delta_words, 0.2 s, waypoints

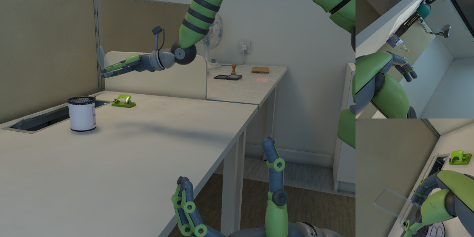R -221 158 1070, -92 23 -31, -25 25 94, 60, tips 15 5 147, 22 80 144, 6 80 144. L 63 177 388, -40 -91 7, 89 -37 25, 99, tips 15 16 143, 23 -98 144, 6 -97 144. Camera 340, 0 28 96, 100 0 0

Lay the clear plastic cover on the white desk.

R right 50 down 2 away 20 tipaway 1 cw 2 tipright 11 close 15t501514501i499486497m500493498 L right 0 tipaway 0 open 1t500500500i500501500m500500500
